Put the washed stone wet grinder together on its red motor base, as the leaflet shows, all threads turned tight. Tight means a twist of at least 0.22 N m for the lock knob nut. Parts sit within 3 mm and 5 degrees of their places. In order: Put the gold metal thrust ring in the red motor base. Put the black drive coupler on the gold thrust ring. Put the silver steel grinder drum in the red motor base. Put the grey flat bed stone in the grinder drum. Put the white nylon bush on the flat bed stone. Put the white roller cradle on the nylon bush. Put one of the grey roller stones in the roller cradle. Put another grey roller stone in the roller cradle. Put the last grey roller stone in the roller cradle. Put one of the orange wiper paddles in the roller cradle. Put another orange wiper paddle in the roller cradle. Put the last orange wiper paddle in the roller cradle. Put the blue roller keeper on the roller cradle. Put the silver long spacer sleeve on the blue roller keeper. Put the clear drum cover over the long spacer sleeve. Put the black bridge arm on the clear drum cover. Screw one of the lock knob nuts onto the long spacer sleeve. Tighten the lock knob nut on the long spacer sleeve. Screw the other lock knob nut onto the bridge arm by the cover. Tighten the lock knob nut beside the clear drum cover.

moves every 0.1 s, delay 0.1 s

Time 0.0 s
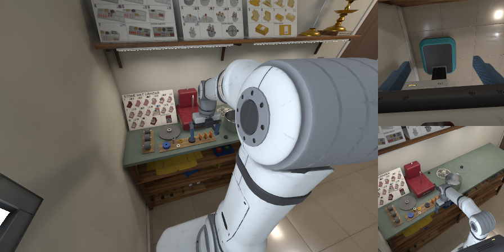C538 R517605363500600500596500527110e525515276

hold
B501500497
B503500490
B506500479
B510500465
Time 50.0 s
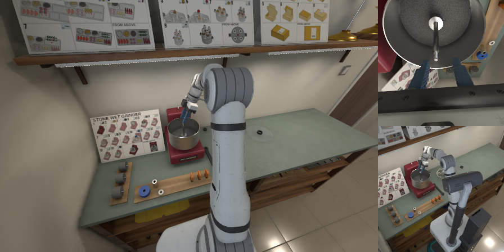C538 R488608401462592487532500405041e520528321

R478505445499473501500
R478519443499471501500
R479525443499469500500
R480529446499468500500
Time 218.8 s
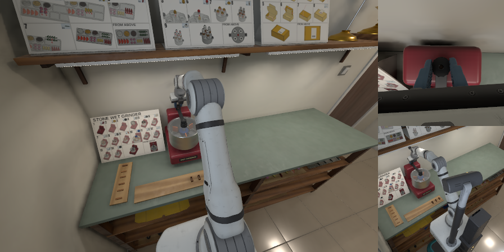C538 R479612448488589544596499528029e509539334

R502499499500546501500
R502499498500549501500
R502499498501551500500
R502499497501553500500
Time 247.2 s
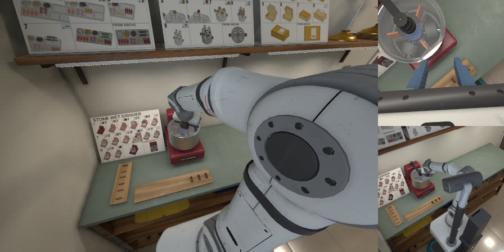C538 R501600373516589543593500464045e526515268

hold
hold
hold
hold
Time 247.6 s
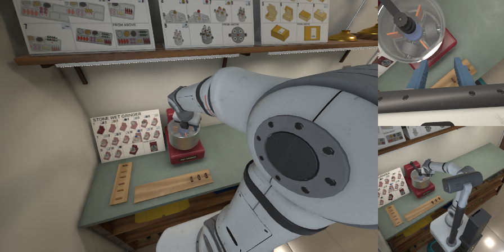C538 R501600373516589543593500464045e526515268

done
